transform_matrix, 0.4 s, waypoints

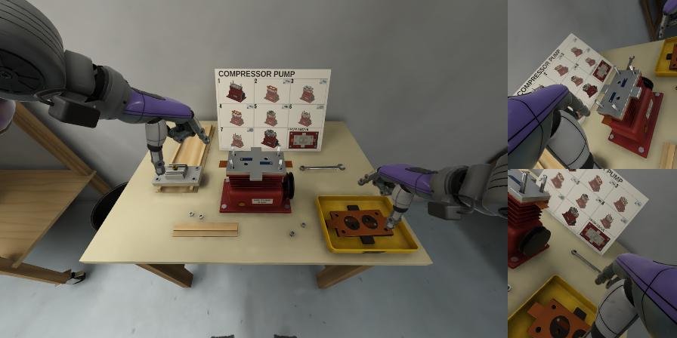R 390 -284 133, 1 0 -100, 99 11 1, 68, tips 15 -10 124, 15 104 124, 6 43 74, -10 41 66. L 435 139 244, 1 0 -100, -78 62 -1, 67, tips 15 10 123, 16 -102 125, 6 -43 74, -10 -41 66. Base. Head 0 48. Camera 181 0 476, 67 0 -74, 0 -100 0
right matrix: -0.109 0.994 0.007 0.390 0.994 0.109 0.004 -0.284 0.003 0.008 -1.000 0.133; gripper: 0.068; thumb: 0.015 -0.010 0.124; index: 0.015 0.104 0.124; middle: 0.006 0.043 0.074; ring: -0.010 0.041 0.066
left matrix: -0.620 -0.784 0.010 0.435 -0.785 0.620 -0.005 0.139 -0.002 -0.011 -1.000 0.244; gripper: 0.067; thumb: 0.015 0.010 0.123; index: 0.016 -0.102 0.125; middle: 0.006 -0.043 0.074; ring: -0.010 -0.041 0.066
base: 0.000 0.000 0.000
head: -0.001 0.837

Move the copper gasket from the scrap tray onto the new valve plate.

right matrix: 0.024 1.000 0.007 0.387 1.000 -0.024 0.005 -0.302 0.005 0.007 -1.000 0.079; index: 0.015 0.103 0.124; middle: 0.006 0.044 0.073
left matrix: -0.685 -0.728 -0.003 0.413 -0.728 0.685 0.003 0.197 0.000 0.005 -1.000 0.247; gripper: 0.068; index: 0.016 -0.104 0.124; middle: 0.006 -0.044 0.074; ring: -0.010 -0.041 0.065
